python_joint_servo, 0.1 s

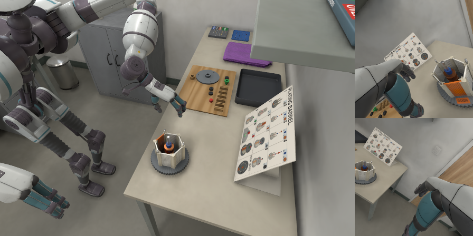R joints 26 66 36 129 72 -98 23, 515 -496 340, 0 0 -100, 100 0 0, 119, tips 21 -14 152, 30 130 154, 6 130 155. L joints 139 31 -123 123 45 -71 102, 693 37 183, 17 10 -98, -99 5 -16, 84, tips 22 -7 153, 34 -112 155, 9 -112 154. Torso joints 444. Base. Camera 915 -585 844, -20 65 -73, 96 27 -2
right.servo_j([0.457, 1.146, 0.622, 2.247, 1.263, -1.715, 0.399])
right.gripper.move(0.119)
right.move_thumb(0.021, -0.014, 0.152)
right.move_index(0.030, 0.130, 0.154)
right.move_middle(0.006, 0.130, 0.155)
left.servo_j([2.418, 0.534, -2.144, 2.140, 0.787, -1.241, 1.774])
left.gripper.move(0.084)
left.move_thumb(0.022, -0.007, 0.153)
left.move_index(0.034, -0.112, 0.155)
left.move_middle(0.009, -0.112, 0.154)
torso.move(0.444)
base.move(0.000, 0.000, 0.000)

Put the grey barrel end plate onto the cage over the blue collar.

right.servo_j([0.457, 1.149, 0.621, 2.247, 1.263, -1.716, 0.400])
left.servo_j([2.426, 0.632, -2.187, 2.137, 0.796, -1.235, 1.771])
left.gripper.move(0.065)
left.move_thumb(0.022, -0.018, 0.153)
left.move_index(0.034, -0.101, 0.155)
left.move_middle(0.009, -0.101, 0.154)
